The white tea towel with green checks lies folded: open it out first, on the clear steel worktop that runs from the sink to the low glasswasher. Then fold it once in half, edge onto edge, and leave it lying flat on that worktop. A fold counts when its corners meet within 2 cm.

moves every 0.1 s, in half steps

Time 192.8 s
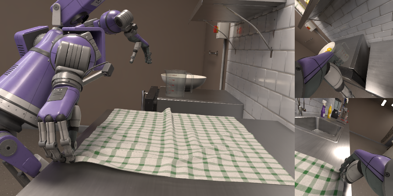C508 R465553411519598491474496403000t515544621i525555625m504555624r488553622e450504513 L492516673500600500425500434096t515512623i521394624m504394625r487393622e424478713

hold
Rm500491496e482514496
Re482514496
Rm501491496e482512496
Rt504524488e482512496
Re482514496
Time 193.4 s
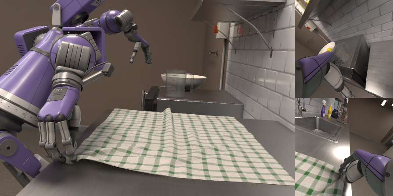C508 R465553411519598491474496403000t515545621i526553624m504555624r488551621e450504513 L492516673500600500425500434096t515512623i521394624m504394625r487393622e424478713

Rr500499500e482512496
Rt504524487i494484493m500490496e482514496
R500496496498502499500e460522492
R500486496495502501500r500499500e424542491
R499484497486500508500r500499500e418546492
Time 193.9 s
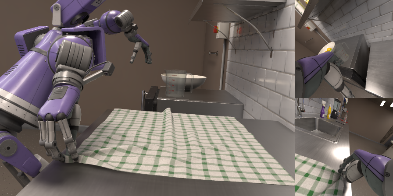C508 R465551410518598489473494404000t514546621i527550624m503555625r488550621e443508512 L492516673500600500425500434096t515512623i521394624m504394625r487393622e424478713

R501486498478498517500t505524487m502489495
R502492492474496519500t504518492i493491496m502491496
R504494482473492514500t502510496i493495498m501494498
R503496472470488510500t502507497i494495498r500499500
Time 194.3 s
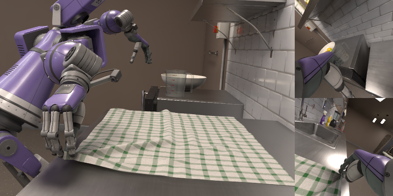C508 R465549409508596474477477405000t514547622i525551624m504556625r488549621e433514512 L492516673500600500425500434096t515512623i521394624m504394625r487393622e424478713

R502500466471484506500
R502502473477486503500i498492497
Rt505510497i498491497
Rt505509497i498493497
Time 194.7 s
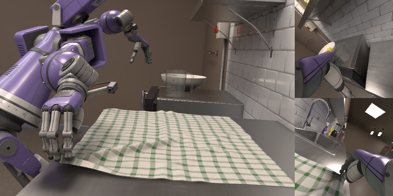C508 R466549402507590458487459410000t511545622i522552625m503556626r488548621e432517512 L492516673500600500425500434096t515512623i521394624m504394625r487393622e424478713

R500500500498500499500
Ri499492497
hold
R507496500500496500500
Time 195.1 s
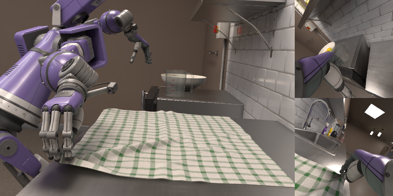C508 R466549402507590457487458410000t511545622i521552625m503556626r488548621e432517513 L492516673500600500425500434096t515512623i521394624m504394625r487393622e424478713

R537480504497484505500
R566466510495472509500
R581462514494466510500
R581462517494464510500
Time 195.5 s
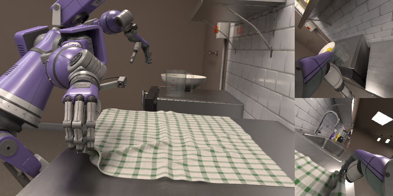C508 R475544403510589456502456410000t511545622i522552625m503556626r488548621e434514512 L492516673500600500425500434096t515512623i521394624m504394625r487393622e424478713

R587460523497466510500
R590460529500468507500
R590464536502468508500
R587468541504468509500
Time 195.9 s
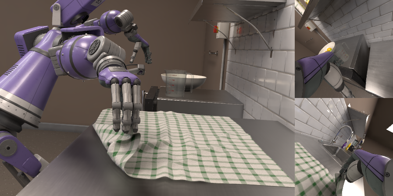C508 R497535410515590458531456416000t511545622i521551625m503556626r488548621e440509512 L492516673500600500425500434096t515512623i521394624m504394625r487393622e424478713

R584470547505468510500
R583472553505466510500
R578474557507464511500e535490507
R573476561507466511500e539492505
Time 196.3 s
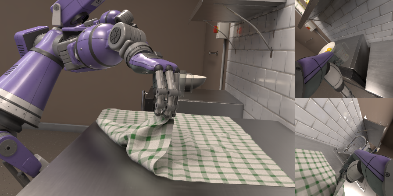C508 R515529421517593466554463425000t510545622i521551625m503556626r488548621e447506513 L492516673500600500425500434096t515512623i521394624m504394625r487393622e424478713

R570478566509466512500m501492497e541490506
R563480569509466512500e538490507
R560484571511466513500e533486511
R553488574511466513500e533488508
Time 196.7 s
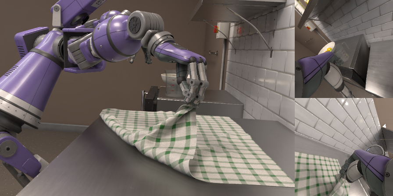C508 R527525434516596475572472437000t510545622i521550625m503557627r488548621e455503514 L492516673500600500425500434096t515512623i521394624m504394625r487393622e424478713

R546488577513468513500
R539492578513468513500
R534494582513466513500t507513495i499492496m501491496e528496508
R529496583513466513500t506509497i499494497m501492496e526498507
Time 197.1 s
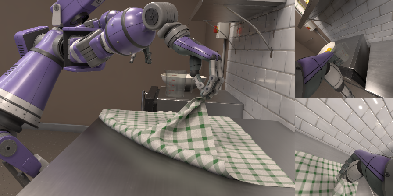C508 R538523454510599489590486458000t510545622i521550625m503557627r488548621e461502516 L492516673500600500425500434096t515512623i521394624m504394625r487393622e424478713

R523496585513468513500t506511496i499493497m501491496e519502507
R518498590513468513500t506509497i499494497m501492496e517514506
R510500591510468511500t507511496i499493497m501491496
R505504592508468507500t507514494i498491496m501490495
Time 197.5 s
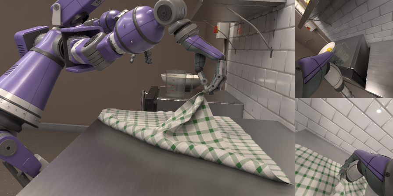C508 R542522473502600499598497480000t510546622i522550624m504557627r488548621e463504517 L492516673500600500425500434096t515512623i521394624m504394625r487393622e424477713

R497508597504466505500t507517493i498490495m501489495
R490510601502466501500t508520490i498488494m501488494
R481512603502466501500t509523489i499486493m501487494
R476516600503464499500t509525487i499484492m500486493
